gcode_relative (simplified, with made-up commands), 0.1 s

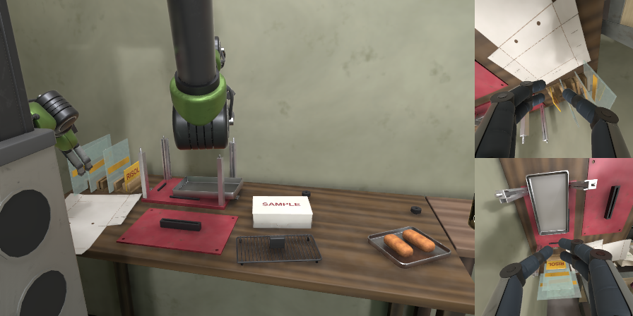R 628 -32 237, 0 23 -97, -100 1 0, 9, tips 0 -10 146, 12 16 147, -12 16 147. L 436 269 154, 46 4 -89, 40 88 24, 26, tips 0 22 146, 12 -21 147, -12 -21 147. Base. Camera -353 -390 488, 92 23 -33, 24 -97 -2

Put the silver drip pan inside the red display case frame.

T1 G91 G1 X0.0 Y0.0 Z0.0 A0.0 B0.0 C0.0 S0.0
T1 M100 (index) 0.0 -1.4 0.0
T1 M100 (middle) 0.0 -1.7 0.0
